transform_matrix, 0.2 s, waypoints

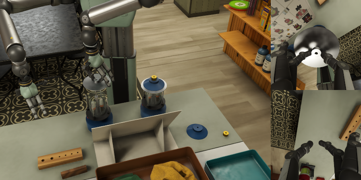R 532 -354 203, 0 0 -100, 75 66 0, 15, tips 0 -17 145, 23 96 135, 0 16 147, -23 103 129. L 441 -33 325, 2 3 -100, -34 -94 -4, 22, tips 0 22 145, 23 -82 144, 0 -18 146, -23 -77 145. Base. Camera 1528 268 1146, -77 -8 -63, -8 100 -2
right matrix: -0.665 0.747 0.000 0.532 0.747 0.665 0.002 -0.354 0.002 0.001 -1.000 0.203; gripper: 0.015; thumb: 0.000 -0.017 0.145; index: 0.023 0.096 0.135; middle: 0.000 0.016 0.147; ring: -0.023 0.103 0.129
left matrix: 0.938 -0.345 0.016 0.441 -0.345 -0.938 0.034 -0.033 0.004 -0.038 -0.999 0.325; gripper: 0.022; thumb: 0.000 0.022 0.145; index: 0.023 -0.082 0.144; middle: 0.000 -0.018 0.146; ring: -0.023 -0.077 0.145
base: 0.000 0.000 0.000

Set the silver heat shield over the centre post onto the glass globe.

right matrix: -0.665 0.747 0.000 0.532 0.747 0.665 0.001 -0.353 0.000 0.001 -1.000 0.203; index: 0.023 0.100 0.132; ring: -0.023 0.102 0.129
left matrix: 0.926 -0.376 0.016 0.444 -0.377 -0.926 0.027 -0.044 0.005 -0.031 -1.000 0.308; gripper: 0.008; thumb: 0.000 0.014 0.142; index: 0.023 -0.081 0.144; middle: 0.000 -0.007 0.143; ring: -0.023 -0.078 0.145
